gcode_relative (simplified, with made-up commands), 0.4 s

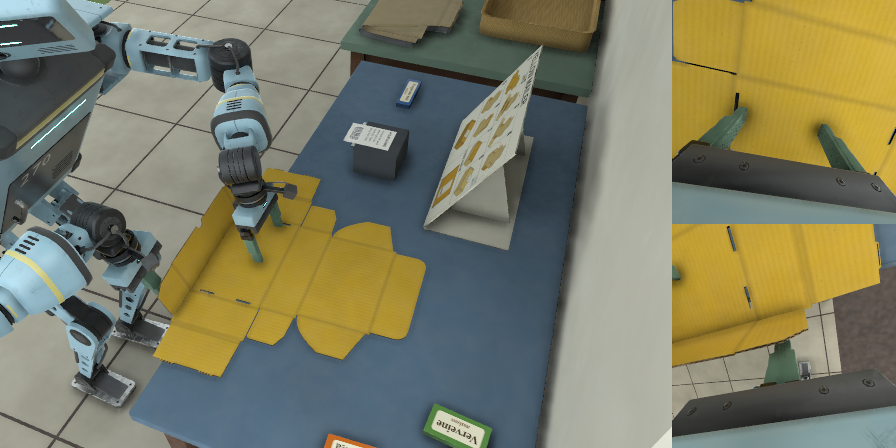R 454 -164 812, 26 13 -96, 2 -99 -13, 0. L 596 45 796, 18 0 -98, 2 -100 0, 99. Base. Camera 1040 -701 1755, -24 64 -73, 94 35 -1

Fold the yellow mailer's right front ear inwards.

T1 G91 G1 X72.0 Y10.6 Z-0.2 A5.9 B8.4 C2.5 S0.1
T2 G91 G1 X0.0 Y0.0 Z0.0 A0.0 B0.0 C0.0 S99.4
